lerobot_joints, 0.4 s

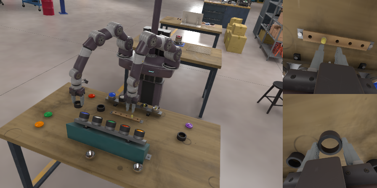R joints 20 45 46 55 1 34 -21, 485 -345 912, 0 1 -100, 0 -100 -1, 58. L joints -25 55 6 106 2 13 24, 407 22 922, 0 -1 -100, 0 -100 1, 30. Torso joints 841. Base. Camera 1459 394 1752, -82 -24 -53, -34 94 10
{"right_j1.pos": 20.3, "right_j2.pos": 44.6, "right_j3.pos": 46.0, "right_j4.pos": 55.3, "right_j5.pos": 0.6, "right_j6.pos": 34.2, "right_j7.pos": -20.9, "right_grip.pos": 62, "left_j1.pos": -25.5, "left_j2.pos": 55.1, "left_j3.pos": 5.9, "left_j4.pos": 106.0, "left_j5.pos": 1.6, "left_j6.pos": 12.5, "left_j7.pos": 24.0, "left_grip.pos": 32, "t1.pos": 841.1, "forward.pos": 0.0, "left.pos": 0.0, "turn_left.pos": 0.0}

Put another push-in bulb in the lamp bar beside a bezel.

{"right_j1.pos": 20.3, "right_j2.pos": 44.6, "right_j3.pos": 46.0, "right_j4.pos": 55.3, "right_j5.pos": 0.6, "right_j6.pos": 34.2, "right_j7.pos": -20.9, "right_grip.pos": 52, "left_j1.pos": -22.4, "left_j2.pos": 56.1, "left_j3.pos": 6.2, "left_j4.pos": 104.9, "left_j5.pos": -0.2, "left_j6.pos": 12.3, "left_j7.pos": 22.7, "left_grip.pos": 32, "t1.pos": 841.1, "forward.pos": -0.1, "left.pos": 0.0, "turn_left.pos": 0.0}
